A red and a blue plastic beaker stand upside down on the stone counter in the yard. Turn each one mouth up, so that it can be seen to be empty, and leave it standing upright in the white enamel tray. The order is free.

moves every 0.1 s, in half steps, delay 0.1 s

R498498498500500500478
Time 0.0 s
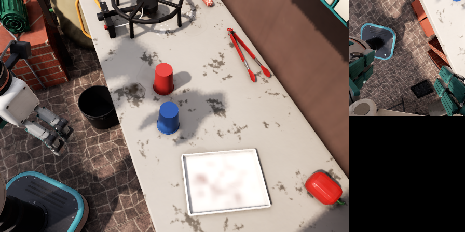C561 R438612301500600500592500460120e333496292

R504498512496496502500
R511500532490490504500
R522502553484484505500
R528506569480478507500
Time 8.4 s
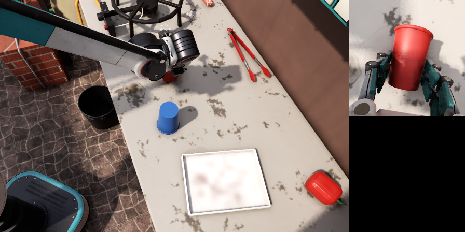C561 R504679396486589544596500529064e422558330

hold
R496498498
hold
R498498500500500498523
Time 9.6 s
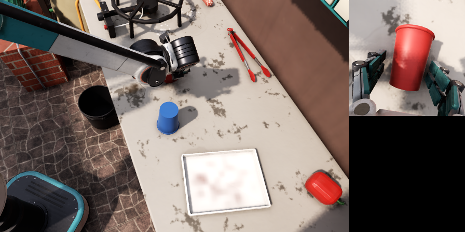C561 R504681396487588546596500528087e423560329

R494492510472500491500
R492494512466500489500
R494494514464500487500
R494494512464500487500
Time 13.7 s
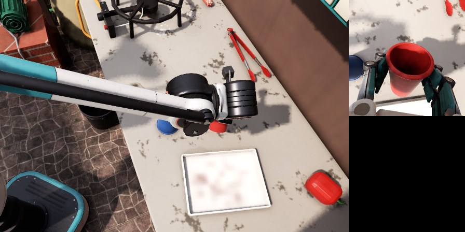C561 R545661343510588546598500478069e429557304

R543490403528516493500
R541492403528516491500
R539496405530518489500
R535500409530520489500
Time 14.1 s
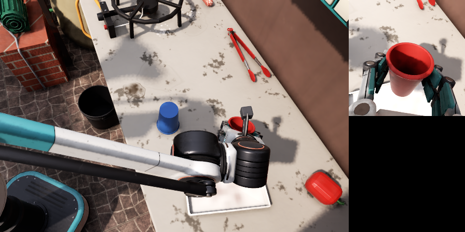C561 R555660322522575562594500466069e432562290

R529504415530520489500
R521508425530518487500
R512512434529518485500
R506516444527518485500
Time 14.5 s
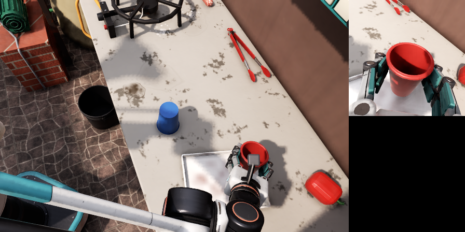C561 R561662304539556573588500453069e433570277

R495520458520514487500
R489520472514510490500
R490510486
hold
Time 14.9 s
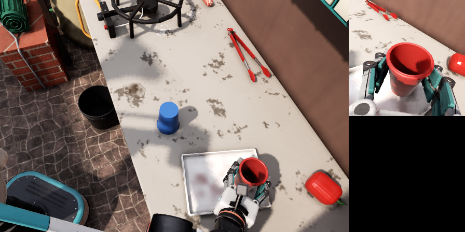C561 R560667296550542576583500445069e433575270

hold
hold
R498496498
R498498498
R498506498
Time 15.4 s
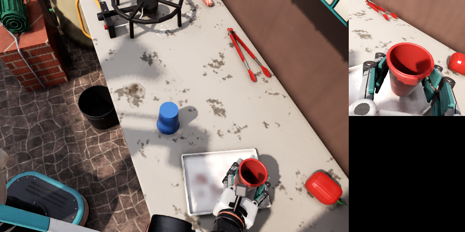C561 R560667296550542576583500445069e433575270

R496514500
R496516500
R498514500
R498508498
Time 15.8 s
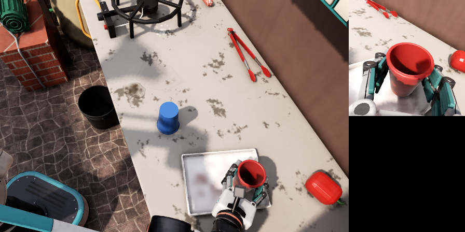C561 R560670296550542576583500445069e434578270

R498504498
hold
hold
R498496500500500500500
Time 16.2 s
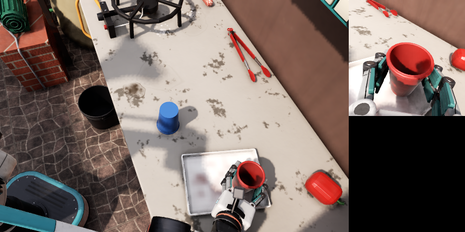C561 R560672296550542576583500445069e434579270

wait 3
R498496498500500500529
hold
hold
R496496500
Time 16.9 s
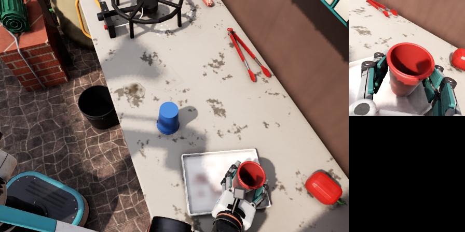C561 R560672296550542576583500445079e434579270

hold
hold
R492490492
R481476475
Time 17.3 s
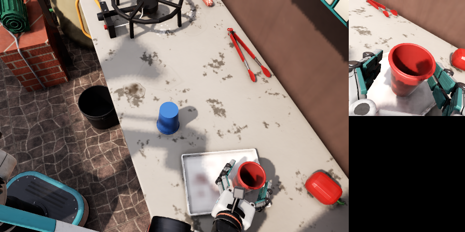C561 R560671296550542576583500445098e434579270

R461458461
R440444454500498500500
R423444463500494500500
R408452487500484500500
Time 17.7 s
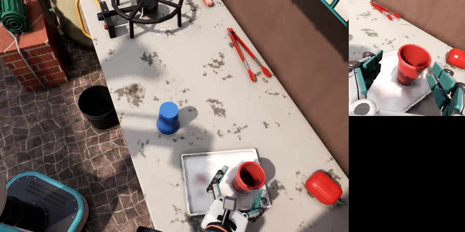C561 R550662288549542576584500445098e430568266

R400466513500476500500
R401480537500474500500
R406492555500476500500
R412502567500476500500
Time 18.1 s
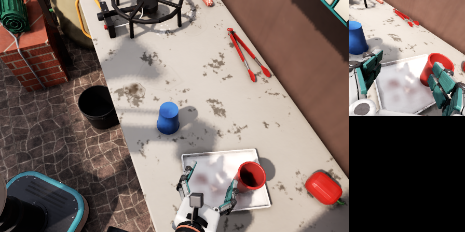C561 R529657293537542582591500459098e424555265

R415510575502476500500
R421514579502476502500
R427518582500476502500
R433522586500474500500
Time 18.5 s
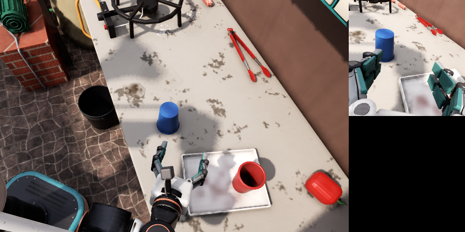C561 R512660310523542588597500474098e423550271

R445522582500472500500
R466520567500476500500
R482514545500482500500
R491506522
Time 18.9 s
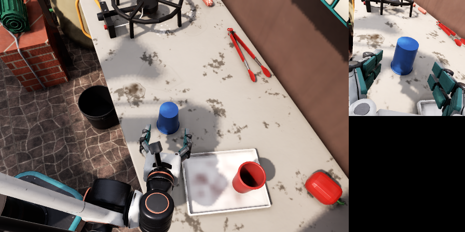C561 R503665326508542590600500491098e426553278

hold
hold
hold
hold
R501506524
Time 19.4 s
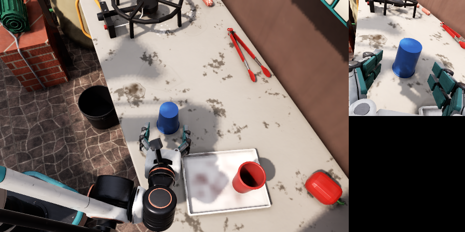C561 R502665327506542590600500494098e427554280

R502516548
R502524562500498500500
R502524560
R500518548
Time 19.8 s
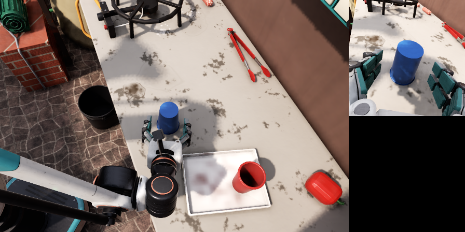C561 R503669336505542590600500495098e429557285

R499510532
R498504514
hold
hold
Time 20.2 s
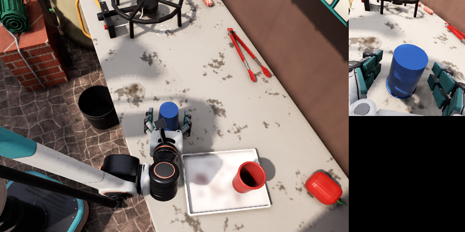C561 R504673344505542590600500495098e431560289

R498496498
R498496498500500500464
hold
hold
hold
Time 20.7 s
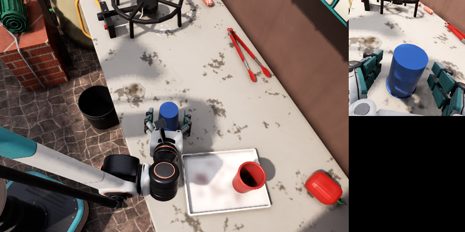C561 R504673344505542590600500495091e431560289

hold
hold
R498494500
R498486500492498500497
R498478500482496501500
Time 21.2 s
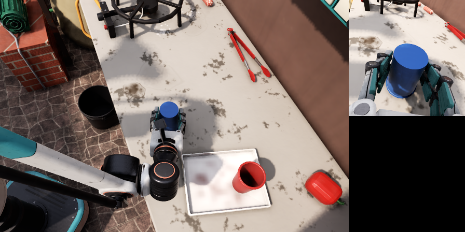C561 R504673344505542590600500495064e431560289

R496474500472494501500
R496474500466494499500
R498476500462494499500
R498480502462492499500
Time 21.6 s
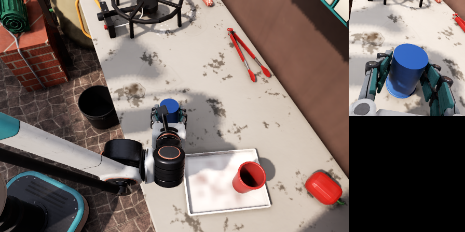C561 R504668344501559581600500499064e426550293

R498484502464492497500
R498486502464494497500
R498488500462494497500
R498492500462492497500
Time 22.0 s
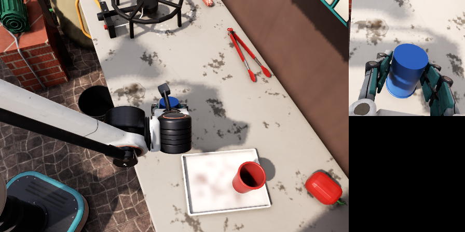C561 R504665345497579561600500505064e420540299

R498496502464492495500
R498498502464492495500
R496502502464492495500
R498504504464494495500
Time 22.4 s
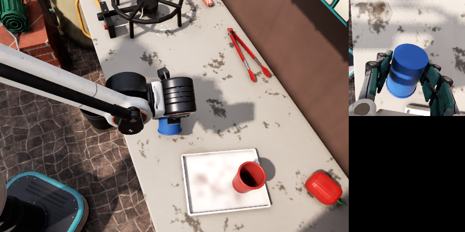C561 R504665345496593536599500511064e416536306

R498508504462494493500
R496510502462492493500
R496514502464492493500
R498516502464492493500
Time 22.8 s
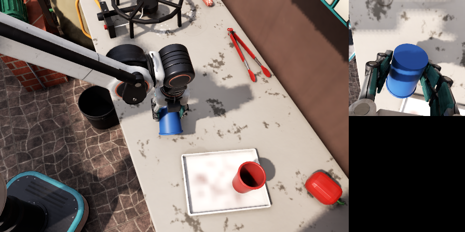C561 R504667346498600509599500516064e414537314

R498520502462492491500
R496522502462492491500
R496526504464492491500
R496528502466492491500
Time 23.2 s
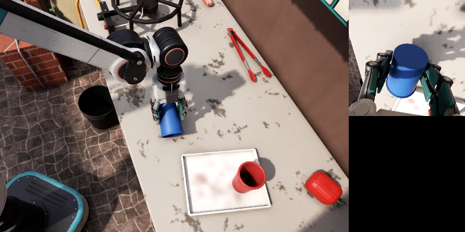C561 R504671346504598482598500522064e414541323

R496526502468494491500
R496522502472494491500
R496522500480496493500
R496518500488498496500
